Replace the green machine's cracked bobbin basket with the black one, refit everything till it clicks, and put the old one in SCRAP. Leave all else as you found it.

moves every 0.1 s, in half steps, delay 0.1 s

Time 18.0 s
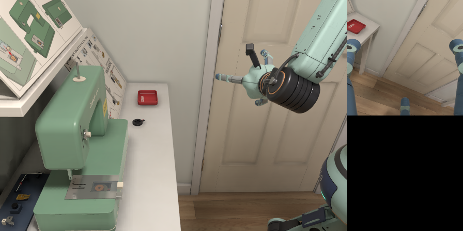C531 R556574433493531595600502507142t500418647i571541647m429541647e603481393

hold
B504497500
B514491500
B528483500
B538477500
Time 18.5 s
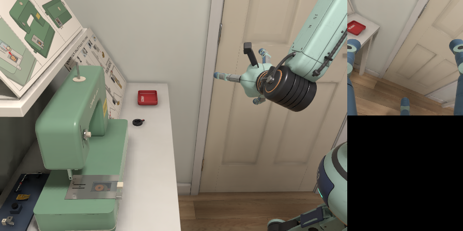C531 R552573438493531595600503507142t500418647i571541647m429541647e598481398

B545473500
B545473500
B538476500
B528482500
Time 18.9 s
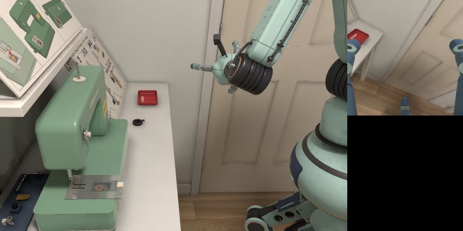C531 R536574455493532595600502507142t500418647i571541647m429541647e583481415

B515491500
hold
hold
hold
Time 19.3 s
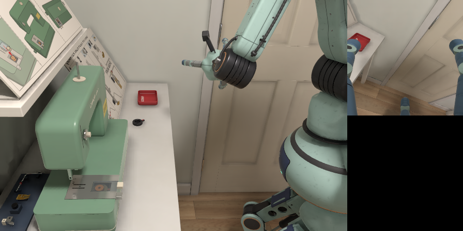C531 R534574458493531595600502507142t500418647i571541647m429541647e580481418

hold
hold
hold
hold
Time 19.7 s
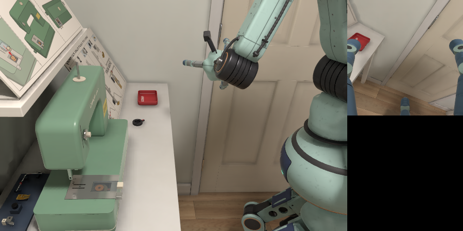C531 R534574458493531595600502507142t500418647i571541647m429541647e580481418

R501506494495502505500t500505500i495497500m505497500
R502516487490504510500t500512500i490494500m510494500
R504528479480506516500i490494500m510494500
R507538470474510523500t500509499i491495499m509495499
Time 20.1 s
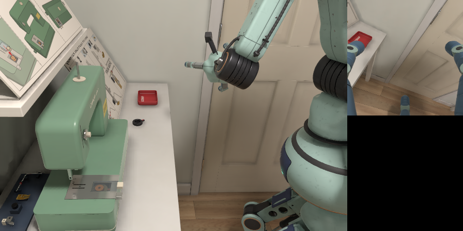C531 R534578455493539592599510503127t500428647i562535647m438535647e581480418

R507548458465516531500t500506500i491495500m509495500
R507556448457522534500t500506500i490495500m510495500
R507560440454528537500t500506500i490494500m510494500
R506560434454532537500t500507500i490494500m510494500
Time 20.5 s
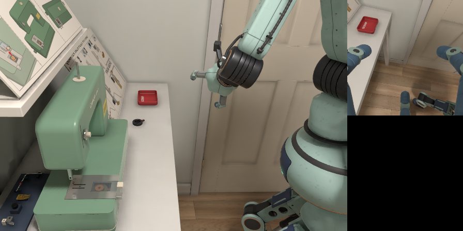C531 R535590444493562578592534481105t500436647i551530647m449530647e583480417

R504556430453536535500t500507500i490494500m510494500
R503552424451538535500t500508500i490494500m510494500
R500548421453540533500t500508500i490494500m510494500
R500544419452542529500t500509500i490494500m510494500
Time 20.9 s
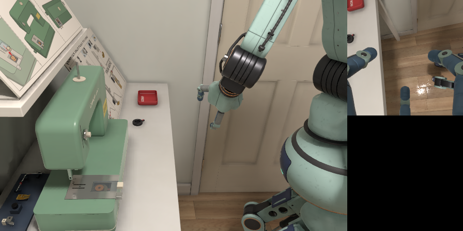C531 R536602427492583555571543444081t500446647i539522647m461523647e584479417

R497538417454544527500t500509500i489494500m511494500
R495534416454546525500t500511500i489494500m511494500
R493528414453548523500t500512500i489494500m511494500
R491522416457550520500t500512500i489494500m511494500
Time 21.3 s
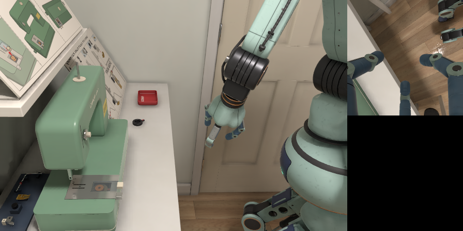C531 R534610407489596527538529412053t500458647i527516647m473516647e584479416

R489520415457552518500t500512500i495497500m505497500
R487516417456550516500t500512500i495497500m505497500
R485510417456552514500t500512500i497498500m503498500
R482506422457552512500t500504498i492496497m507496497
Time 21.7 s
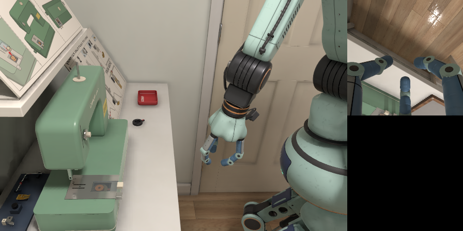C531 R531613387482598501498501400033t500473647i520512647m480512647e582480414

R481504426457552508500t500514494i479488489m521488489
R479502427456552506500t500504499i495497498m505497498
R476498433458552506500t500512496i489493494m512493494
R474496438458554506500t500497503i511506505m489506505
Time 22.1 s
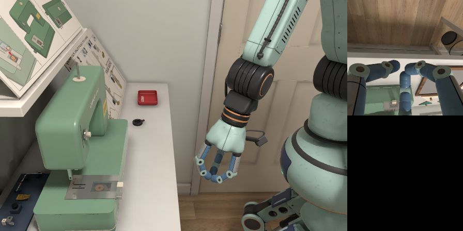C531 R526613371473594479461470413009t500483644i508505642m492505642e580481412

R475496440458554504500
R474496444458554502500
R473492450458554502500i505503502m495503502
R471492454458552502500t500499501
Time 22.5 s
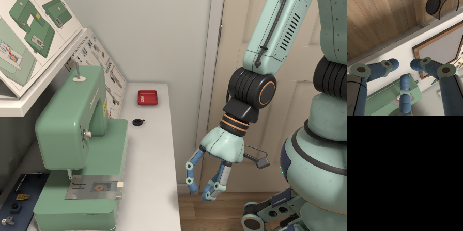C531 R519611359460584464432446450024t500480646i517510646m483510646e577483409

R469492461457552500500
R468490467457552498500
R467492475457552498500
R468492481457552500500
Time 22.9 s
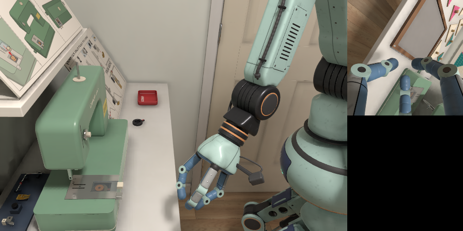C531 R511609351445572458421439499026t500479647i518510646m482510646e573486405

R467494488457554500500
R468496494457552500500
R470496501456550502500
R471498507456552504500
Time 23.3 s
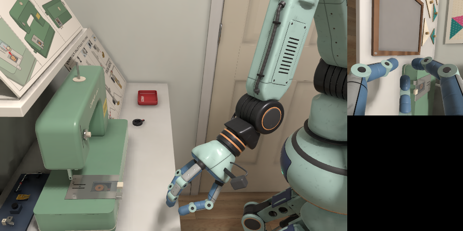C531 R504607350429558461430448549026t500479647i518510646m482510646e569490399

R474500513456552504500
R479500518456550506500
R483502528455550508500
R486504533457550510500
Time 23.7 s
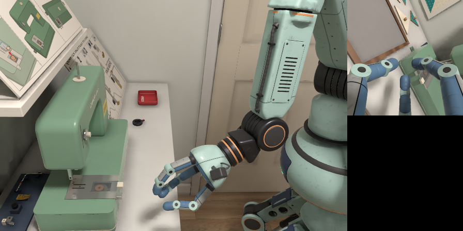C531 R498607355414544473458470586026t500479647i518510646m482510646e564496392

R488506533462546513500
R487510531466540514500
R483516528472532513500
R478522522480524512500
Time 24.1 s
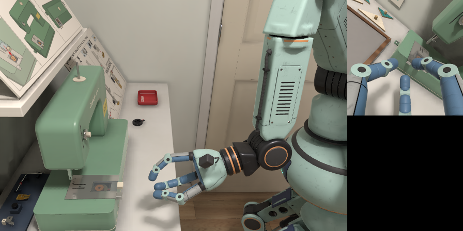C531 R495608362405530490488493599026t500479647i518510646m482510646e559504385

R472526513487514508500
R469528506493508505500
R470526501
R475522498
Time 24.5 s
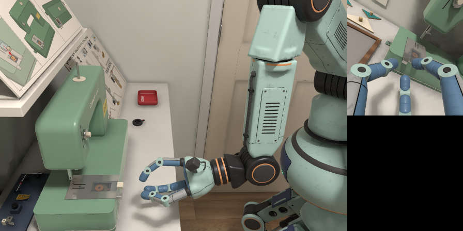C531 R488614364403526496496500600026t500479647i518510646m482510646e553513382

R484516499
R490510500
hold
hold
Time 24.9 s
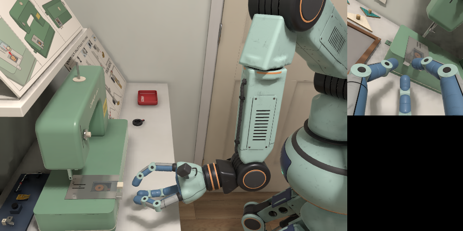C531 R486616364403526496495500600026t500479647i518510646m482510646e551515382

R500500500
hold
R498500500
R494502501
R488506502
R480512504
R474516505
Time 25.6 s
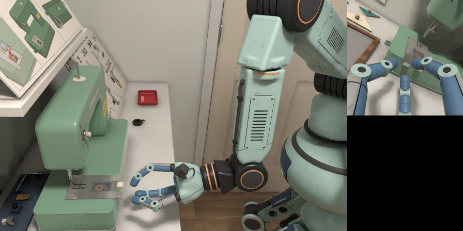C531 R484617364403526496495500600026t500479647i518510646m482510646e550517383

R472514503
R474512503498498498500
R478508500
R484506501500500500500
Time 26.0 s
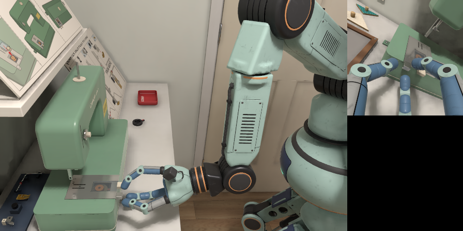C531 R478620365404526495495501600026t500479647i518510646m482510646e547519384

R488504500
R494502499
hold
hold
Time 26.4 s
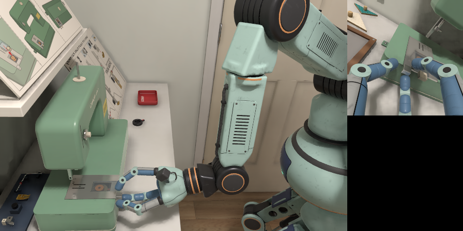C531 R476621365404526495495500600026t500479647i518510646m482510646e546520385

R500500500
hold
Rt500506500i491495501m509495501
hold
Rt500506500i495498500m505497500
Rt500506500i496498499m500501498
Rt500502499i496498498m507497497
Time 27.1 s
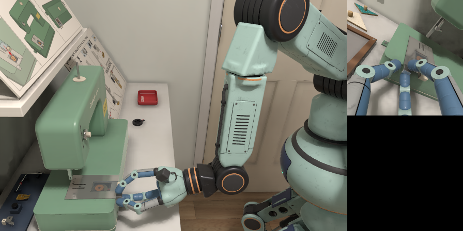C531 R476621365404526495495500600013t500485647i511506647m486508648e546520385

Rt500505497i491495495m513493494
Rt500508495i487492492m519490491
Rt500510494i485492490m521489488
hold
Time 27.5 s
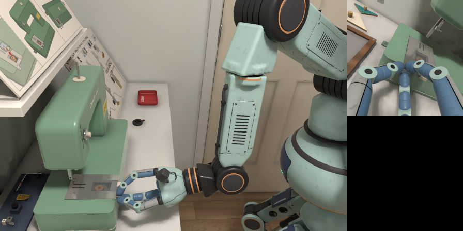C531 R475621365404526495495500600006t500490645i509503645m488505647e546520385

R500500498t500506497i486495492m516493491
hold
Rt500507497i484493491m518492490
Rt500507496i484493490m519491489
hold
Rm519492489
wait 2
R500498498500500502500
R500496498
R500496498499500504500
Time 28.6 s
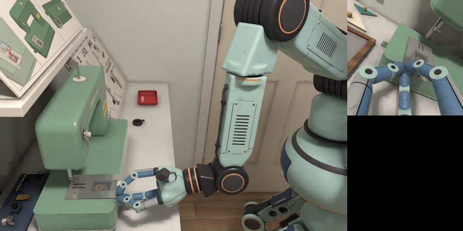C531 R475621365403525495495500600005t500490644i508503645m488505647e546521384

R502496500
R500494500499498508500
R500492500501498514500
R500492500499500518500
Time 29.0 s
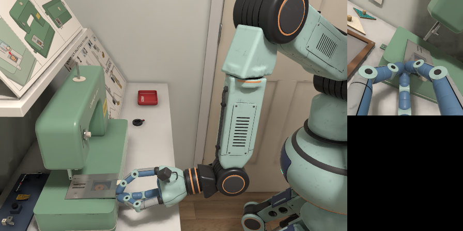C531 R475619365402520495494500600005t500490644i508503645m489505647e545523384

R500490500498500523500t500505497i486496492m516494491
R500488500498500525500t500503499i488497494m514496494
R500486500500500520500
R500486500499500514500i487497493m513497494
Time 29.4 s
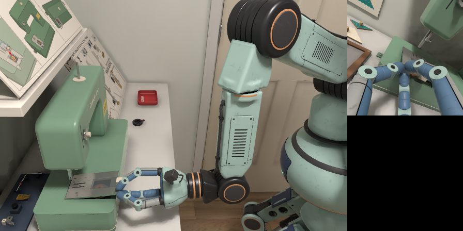C531 R475617365400504495495500600005t500490645i509503646m489505646e543529382

R500490500499500508500t500505498i485496492
R500492500t500506497i483495490m515496493
R500496500500500502500t501507496i482494488m516495491
Ri481493488m517494491
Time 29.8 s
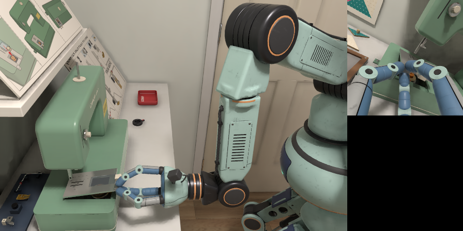C531 R475614365400499495495500600005t500490645i509503646m489505646e543529382

Rt501507496
Rt501506496i481493488m517495491
R501500504t501506496
R500500512t501506497
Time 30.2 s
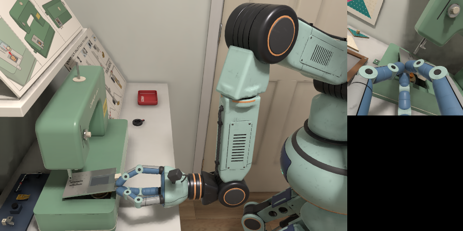C531 R476614365400499495495500600004t500490644i509503646m490505646e543530382

R499500527
R500500543500502500500
R500500557
R500500569500502502500
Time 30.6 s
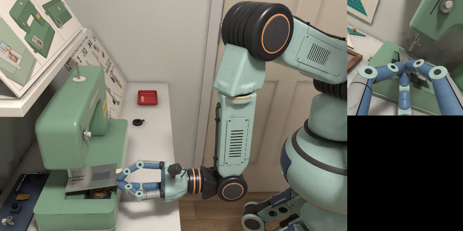C531 R476614372400499495495500600005t500490644i509503646m490505646e540529387

R499500573500502502500
R499504571500502500500t501506497i480493487m517496492
R500506557499502496500
R502510542501502492500
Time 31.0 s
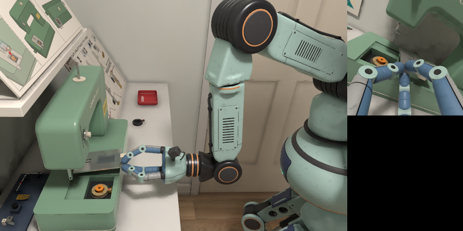C531 R476615388400499497497500600005t500490644i509503646m490505646e536529398

R501512526501500486500t501506497i480493486
R501512514500500478500t501506497
R499512504500500476500t501506497i480493487
R500510500502500477500t501506497i481494488
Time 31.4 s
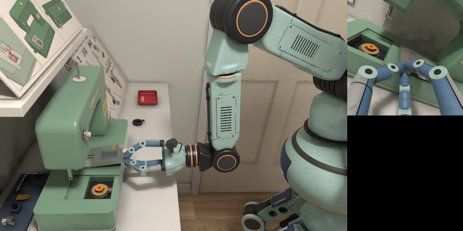C531 R476618393401512497497501600004t500490644i509503645m489505647e538523402

R500506500503500481500t501505497m517495491
R500504500499500486500t501505497
R500502500501500492500t501505497m518494490
R500500500501500496500t501505497
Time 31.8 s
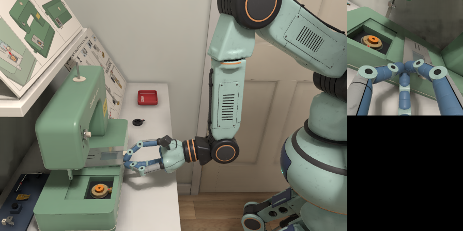C531 R476620393403524497497500600005t500490644i508503645m488505647e541518403

Rt501505498
R500502500500500498500t501505498
Rt501505498
R500500500t501505497i481495488
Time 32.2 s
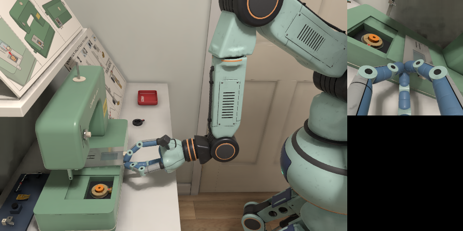C531 R476620393403525497497500600006t500490645i509502645m488505648e541518403

Rt501503499i490497495m510497496
Rt500499500i500499500m501500500
Rt500498500i502501500m498501500
Rt500496500i504502500m497502499
Rt500491501i508506500m493505499
Ri508507501m493506499
Rm495505499
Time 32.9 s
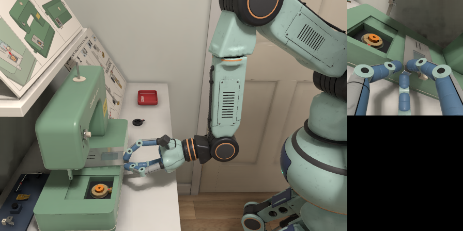C531 R476620393403525497497500600021t500482645i515507646m482509647e541518403

Rt500498501m498503499
Rt500499501m501500500
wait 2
Rm501499500
hold
R502500500t500491500i508505500m493504500
R506498499
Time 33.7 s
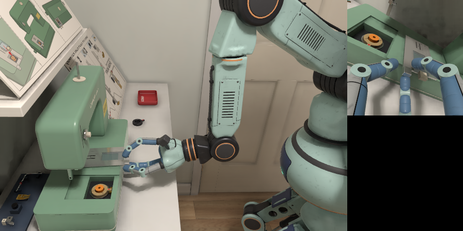C531 R476620393403525497497500600026t500479647i518510646m481511647e541518403

R512494498501498496500
R513488496506496491500
R515482491512490486500
R512478486516482479500
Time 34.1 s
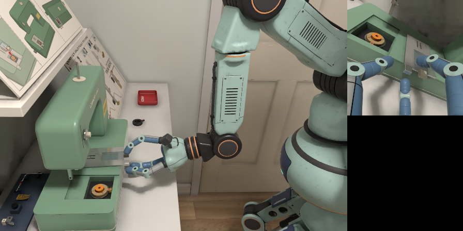C531 R478618392405530495494497600043t500470647i526515646m474515647e545512404

R507476481522476474500
R500474478525472471500
R493476475529466468500
R489480475533462470500
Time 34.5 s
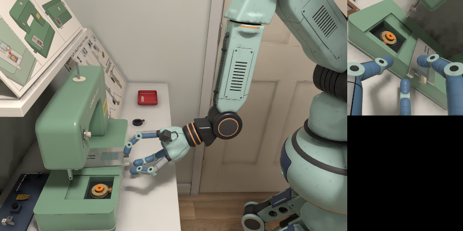C531 R479613387414550486474483595044t500470647i526515646m474515647e556498410

R488488478533460470500
R484498479533460470500
R480504481535458471500
R478506480535454469500
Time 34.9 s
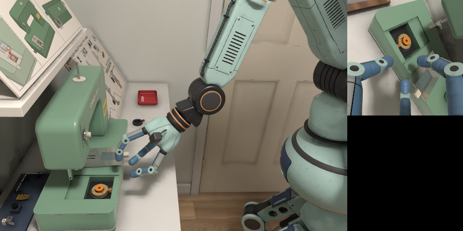C531 R476612382433571479443469576044t500470647i526515646m474515647e560494412

R478506478535452469500
R478506478537452471500
R479508475537450471500
R478508478535450469500
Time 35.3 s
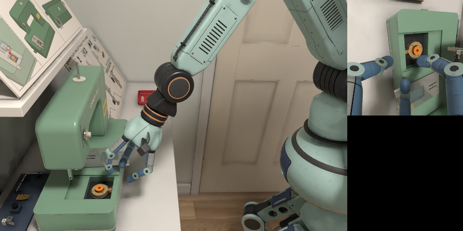C531 R472614378459589483414468539044t500470647i526515646m474515647e555499409

R480508481532456472500
R485506482528462477500
R487506486521470482500
R492504491514480487500
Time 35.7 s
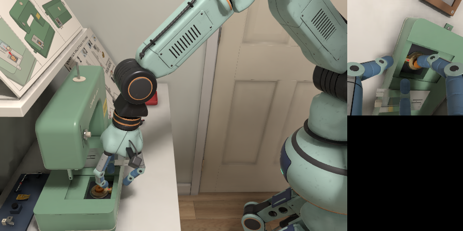C531 R468616374481598495402481503044t500470647i526515646m474515647e548509403

R495502497509490492500
R498502498504496497500
hold
hold
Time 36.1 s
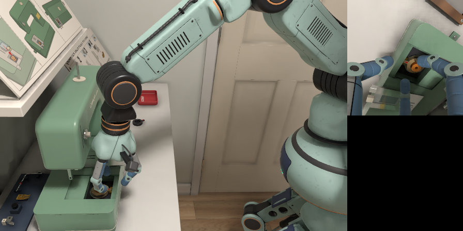C531 R467617373486599499401486495044t500470647i526515646m474515647e546511402

hold
Rt500516501
Rt500526493
Rt500531486
Rt500531480
